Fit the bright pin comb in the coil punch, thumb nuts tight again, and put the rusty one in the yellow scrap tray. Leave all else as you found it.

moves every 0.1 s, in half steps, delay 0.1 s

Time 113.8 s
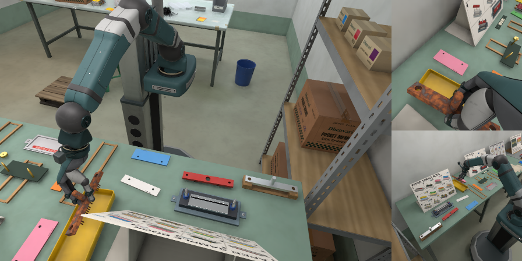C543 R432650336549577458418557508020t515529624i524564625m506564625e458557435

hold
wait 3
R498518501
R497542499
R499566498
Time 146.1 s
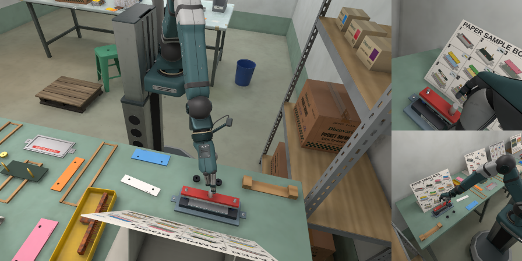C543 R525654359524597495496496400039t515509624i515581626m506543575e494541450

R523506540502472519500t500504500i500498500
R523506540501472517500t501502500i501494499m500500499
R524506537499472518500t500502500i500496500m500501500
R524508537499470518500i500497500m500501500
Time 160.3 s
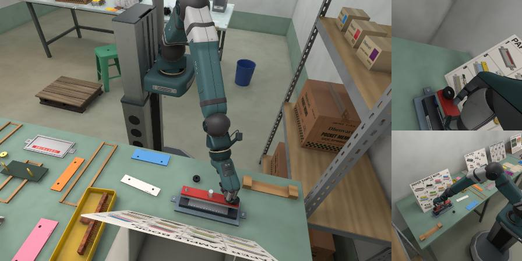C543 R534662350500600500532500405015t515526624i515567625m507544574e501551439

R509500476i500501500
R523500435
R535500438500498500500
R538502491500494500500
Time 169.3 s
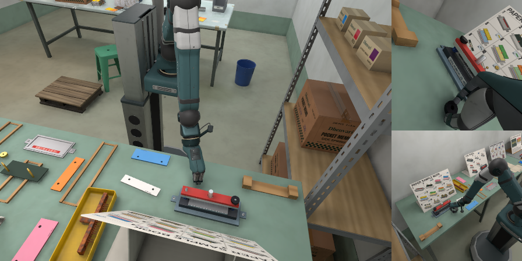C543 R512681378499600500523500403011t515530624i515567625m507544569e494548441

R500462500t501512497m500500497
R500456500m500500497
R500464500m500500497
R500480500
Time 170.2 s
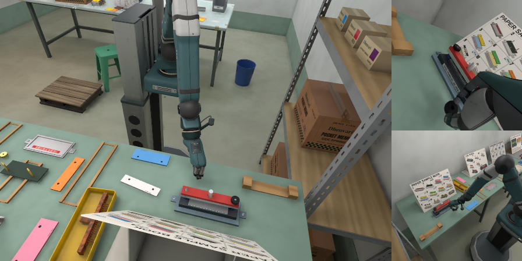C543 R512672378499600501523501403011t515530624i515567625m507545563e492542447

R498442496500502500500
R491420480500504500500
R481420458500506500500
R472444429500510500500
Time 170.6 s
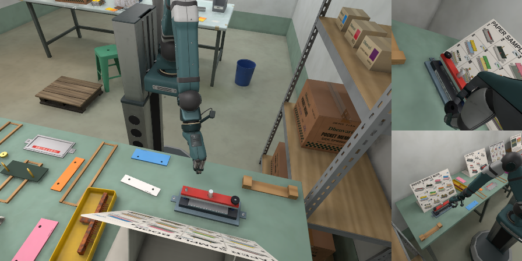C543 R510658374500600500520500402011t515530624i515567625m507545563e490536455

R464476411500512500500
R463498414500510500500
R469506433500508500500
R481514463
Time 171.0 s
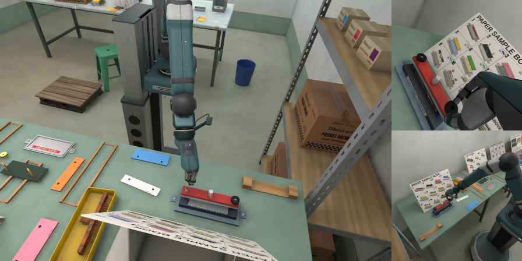C543 R503656358500600501513501401011t515530624i515567625m507545563e488541448

R491520484
R497516497
hold
R498500501
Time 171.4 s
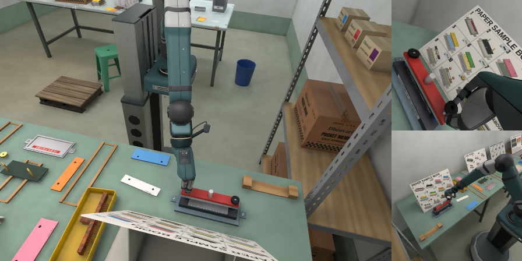C543 R502658356500600501512501401011t515530624i515567625m507545563e487543445

hold
hold
hold
R500504500500500500500
R498510501
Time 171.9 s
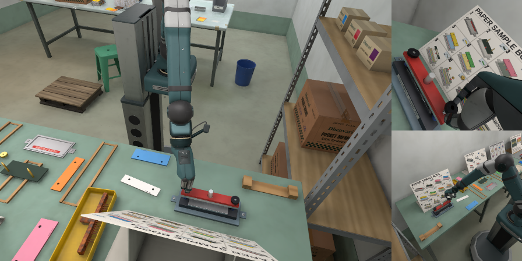C543 R502659356500600500512500401011t515530624i515567625m507545563e487543445

R498514501
R500514500
hold
hold
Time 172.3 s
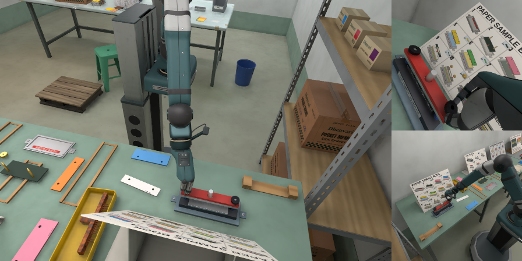C543 R502661356500600500512500401012t515529624i515568625m507545563e488544444

hold
Rt501508498i502491498
Rt500503499i500497499
Rt500499500i500501500
Rt500498500i500502500
R497500499t500499500i500501500
R482502489500504500500i500499500
R468504477500508500500t500501500
R476502467i500497500
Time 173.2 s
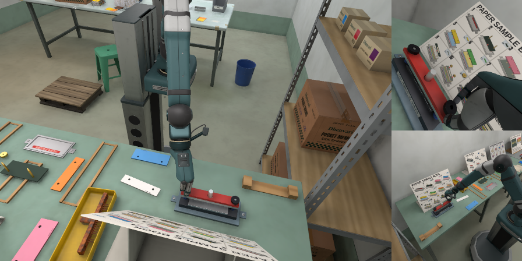C543 R499662354500600500511501401014t515528624i515569625m507545563e486545442

R495500469t500499500i500498500m500500501
R519500498500496500500t500498500i500499500m500499505
R537500523498492501500i500501500m500498505
R550500512500490500500t503498500
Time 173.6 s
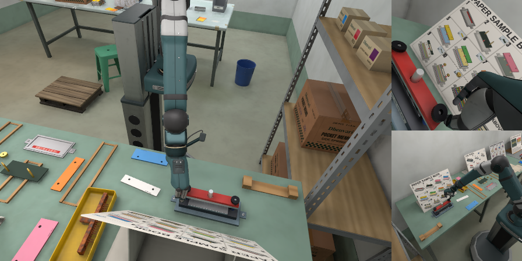C543 R500662352500600500512500401014t508526624i515567625m507543567e487546441

R556500497500490500500t508499501m500500502
R536500525t511506500m500500502
R505500564t509512499
R475498547500504500500t502506499m500500502
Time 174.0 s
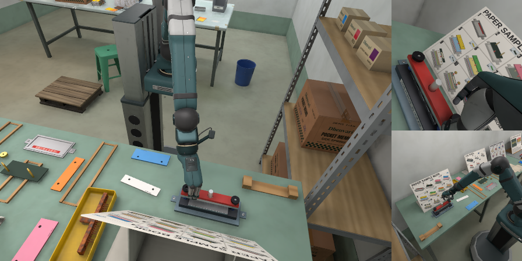C543 R508662356499600501516501401017t516523625i515568625m507543569e490544445

R460498499500508500500t498501500m499500502
R447502489502512499500m499501503
R435502503502512499500i499495499
R459500477i499490499
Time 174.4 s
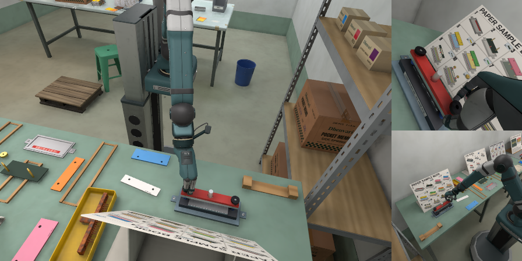C543 R498662359500600500510500400017t516526624i515573626m506543572e486543445

R496500434i500491499
R526504451500496500500i500498500m500500501
R540502501500492500500i500501500
R551494514498490501500m500500501
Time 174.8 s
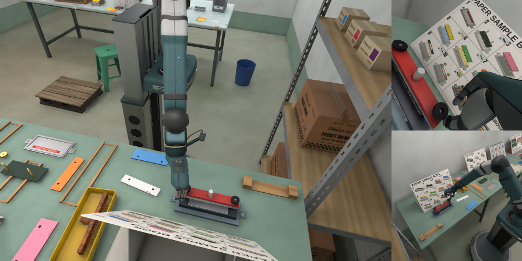C543 R500662350500600501511501401014t510525624i515566625m506544573e487546441

R555498499500490500500t508501500i500501500
R535500524500494500500t510507500
R505500564t507512499
R473498547499504498500t502505499
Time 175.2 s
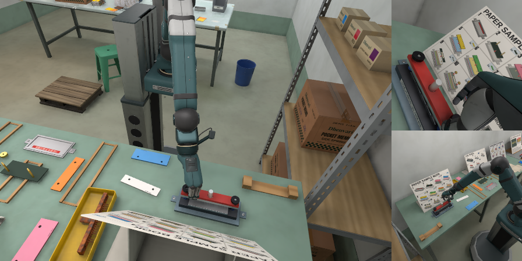C543 R507662358499600501516501401015t517526625i515568625m506544574e490544445

R458498499500508500500t499501500
R448502487500510500500t498499500
R435502503502512499500
R457500478t499499500i499492499
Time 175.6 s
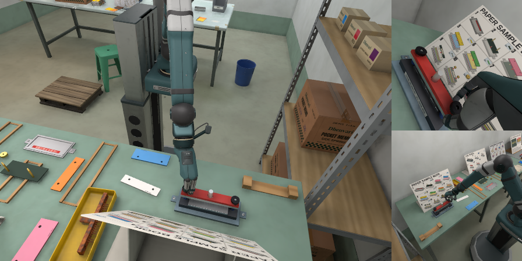C543 R498662359500600500510500401017t516526624i515574626m506544574e486543445

R494498434i500491499
R526504451500496500500i500498500m500500501
R538502502500492500500
R551496514498490501500i500501500
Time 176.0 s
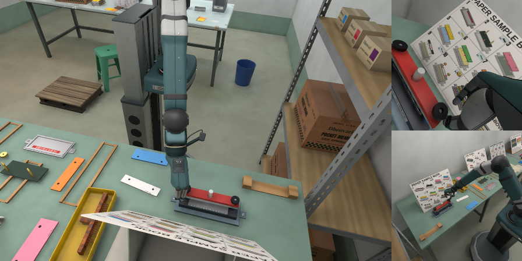C543 R500662352500600501511501401015t508525624i515567625m506543574e487546441

R556498498498490501500t508501501
R535502524500494500500t510507500
R503500565t507512499
R473496547499504498500t501505499
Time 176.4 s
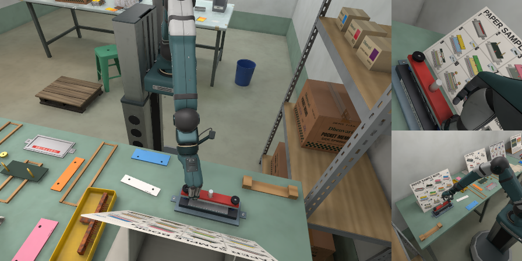C543 R508663356499600501516501401016t517524625i515568625m506543574e490544444

R460498499500508500500t498500500
R448502487500512500500
R435502501500512500500
R456500476500508500500i498492499
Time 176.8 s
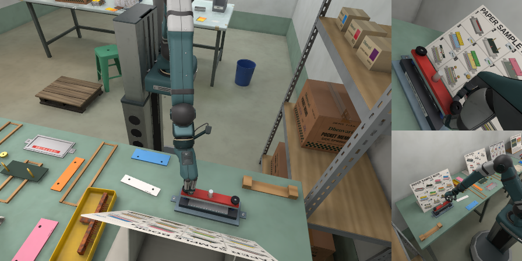C543 R498662358500600500510500400017t516526625i515573626m506543574e486543445

R494498434i500492499
R527504453503496501500i500498500
R541502503500492500500
R551496514497490499500i500501500
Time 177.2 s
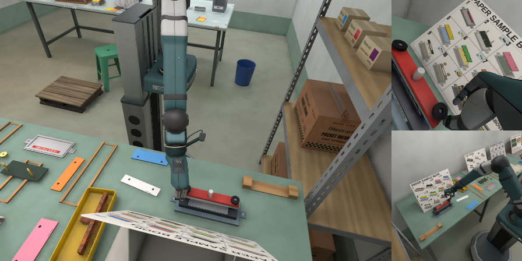C543 R501662352500600501512501401015t508525624i515567625m506543574e487546441

R555498499498490501500t508501500
R535500524500494500500t510507500
R504500562t507511499
R473498547500504500500t502505499
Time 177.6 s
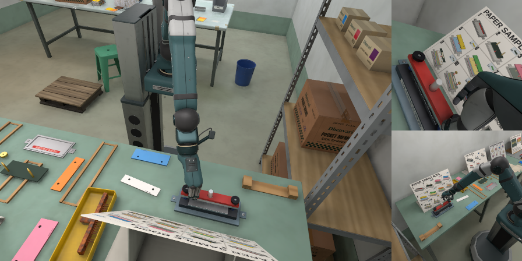C543 R507662358500600500516500401015t517526625i515568625m506543574e490544444

R460498499500508500500t499501500
R448502487500512500500t498499500
R435502503502512499500t498499500
R457500478i499492499
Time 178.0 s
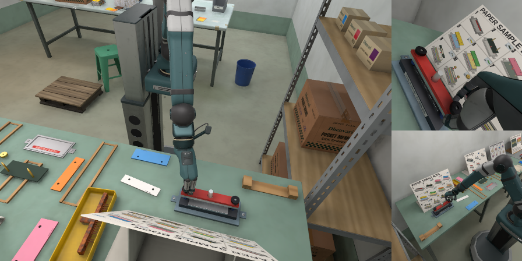C543 R500662358500600500511500401018t516526624i515575626m506544574e486543445

R496500434i500492499
R526504451500496500500i500498500
R538502502500492500500
R551494514498490501500i500501500
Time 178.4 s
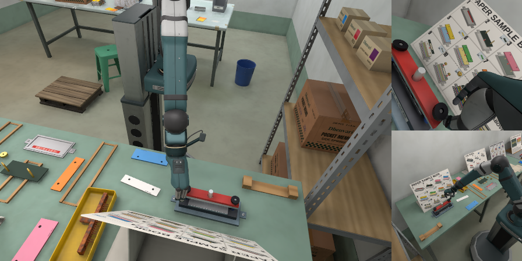C543 R500663350500600501511501401015t510526624i515567625m506543574e487546441

R555498499498490501500t508501501
R535500524500494500500t510506500
R505500564t507512499
R473498547499504498500t502505499
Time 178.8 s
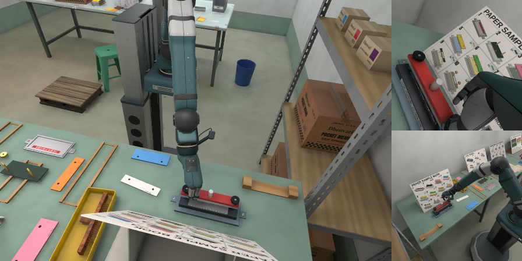C543 R508663356499600501516501401017t516524625i515568625m506543574e490544444

R460498499500508500500t499501500
R448502487500512500500t498499500
R434502510502512499500t498499500
R451500523500508500500i499492499
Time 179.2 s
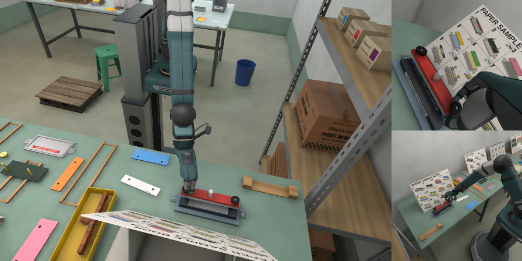C543 R498663359500600500510500400018t516526624i515575626m506543574e486543445

R482498513i500490499
R497502499i500497500
Ri500501500
Ri500501500
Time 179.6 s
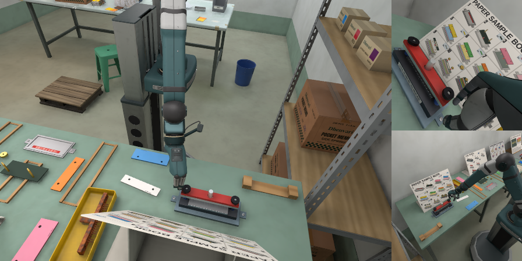C543 R496663360500600500509500400014t516526624i515567626m506543574e485542446

Ri500501500
R504500474
R508500430
R520502434500498500500
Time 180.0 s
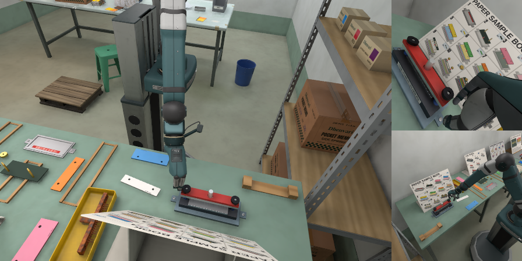C543 R496662357500600500509500400015t515526624i515568626m506544574e486545442

R535502484500494500500
R547498516500490500500
R557498500500490500500
R546500505500492500500t508504500
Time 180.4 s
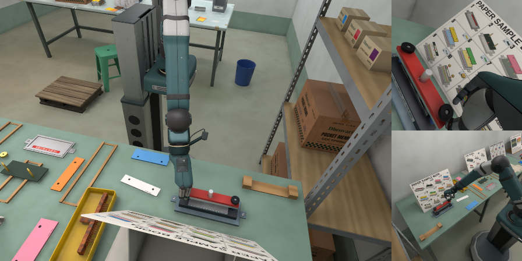C543 R503662353499600501514501401021t508520625i515568626m506544574e489547441

R518500549t508511499
R487498563t504509499
R466496522499506498500t500502500
R456502490500510500500
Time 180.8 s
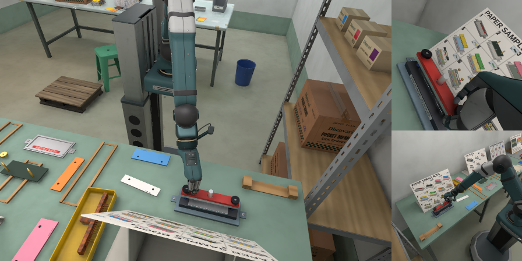C543 R506662360499600500516500401015t517527624i516571626m506544574e489544445

R440504499502512499500t498499500i499496499
R445500499502510499500i499492499
R475498461i500489498
R512502440500498500500i500495499
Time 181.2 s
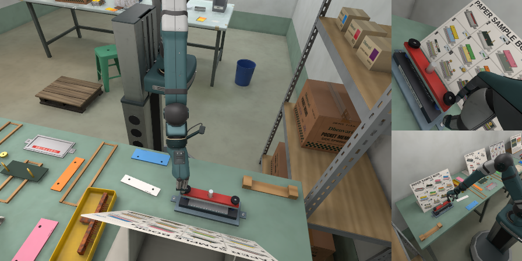C543 R497662356500600500509500400014t515526624i515567625m506543574e486545443

R536504464500494500500i499500500
R547498496500490500500i500502500
R554496508498490501500
R545500521498492501500t512506500i500501500
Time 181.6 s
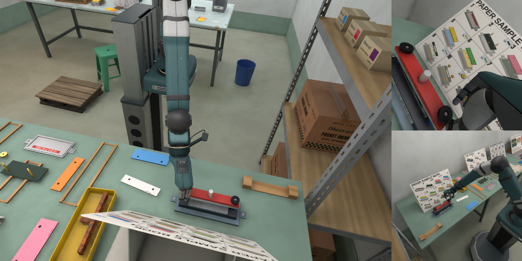C543 R505663352499600501515501401025t506516625i515567625m506544574e489547441

R521500545t513513499
R487500552500502500500t505508499
R464498532500508500500t499501500
R453500504500510500500i500499500
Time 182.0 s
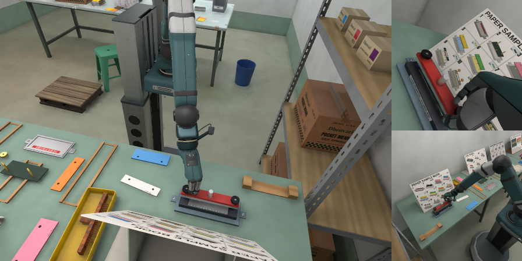C543 R505662360500600499515500401016t518527624i516573626m506544574e489543445

R443502495502512499500i499494499
R445500481502510499500t499499500i499488498
R472500453t499499500i499485498
R508500446501500502500i500494499
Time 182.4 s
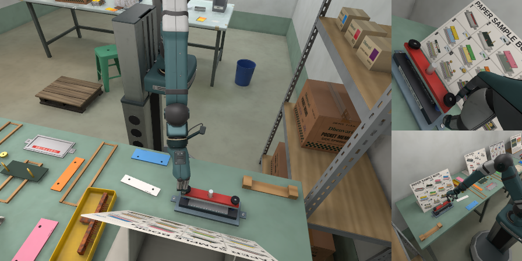C543 R497662357500600500509500400015t516526624i515568625m506543574e486545442

R535502471500494500500i500500501
R546498499500490500500i500502501
R554498508498490501500i500502500
R547500520500492500500t511506501i500501500
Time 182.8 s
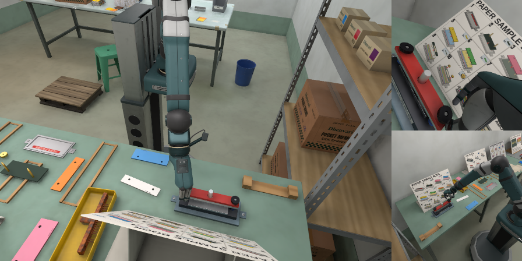C543 R503663352499600501514501401021t503519624i515567626m506543574e489547441

R523500546t515512500
R489500553499502498500
R461498531499506498500t500502500
R452500505500510500500t497499500i500496499
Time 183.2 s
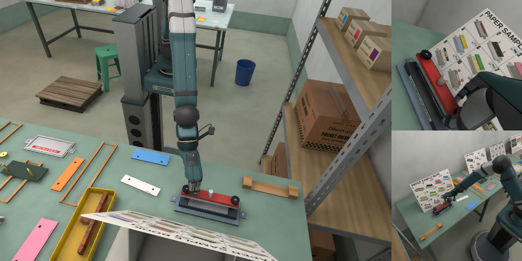C543 R505662360500600499515500401016t518527624i517573626m506544574e489543445

R443502495503512501500i499493499
R442500480502510499500i497489498
R470500454i499484498
R508500446500500500500i500494499
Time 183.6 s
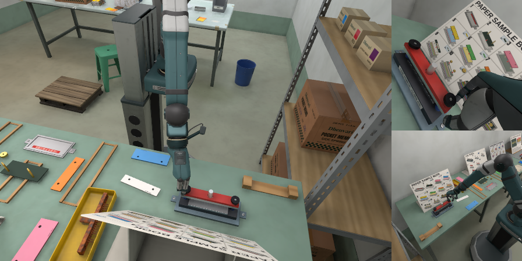C543 R497662357500600500509500400014t515526624i515568625m506543574e486545442

R535502471500494500500i500501500
R536498497500492500500
Rt505503500
Rt510505500
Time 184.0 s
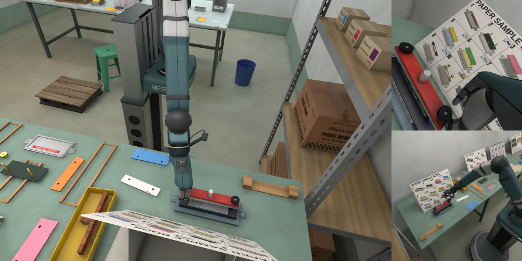C543 R502663352500600501512501401018t506522624i515567625m506544574e488547440

R508500498t513506500i500501500
Rt515508500
R517500499497498499500t517509499
R536500501498494501500t519511499
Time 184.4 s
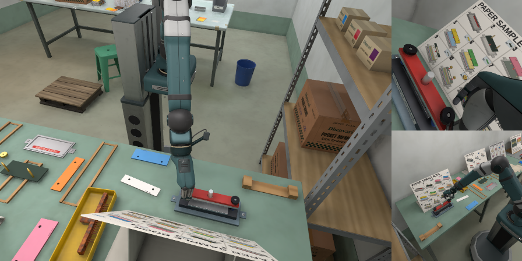C543 R502663352499600501513501401021t505520624i515567625m506544575e488547441

R540486501500494500500t523500500i500513500
R522464496t515498498i500517500
R501440506497500497500t498487500
R497422523490500498500t491490500
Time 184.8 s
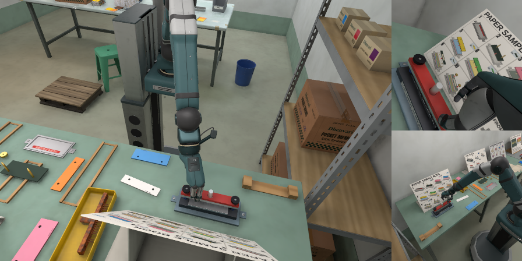C543 R509658352499600500517500401030t527518624i515581625m506544574e490544444

R499422542483500497500t490494501
R497440561476498496500t494497500
R496456572469498494500
R497464576467498495500
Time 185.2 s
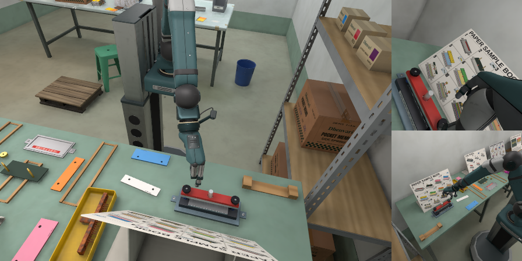C543 R508643363503598482517482403039t516509624i515584625m506544574e487533461

R500470572469498494500
R500474568473498495500
R499480555478498495500
R500486538483498497500
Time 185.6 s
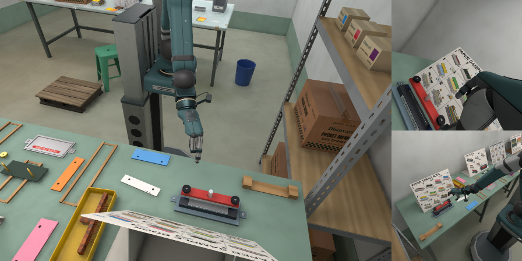C543 R507637376507592463517462409040t515509624i515584625m506544575e486528473

R501492522
R500498509497500499500
hold
hold
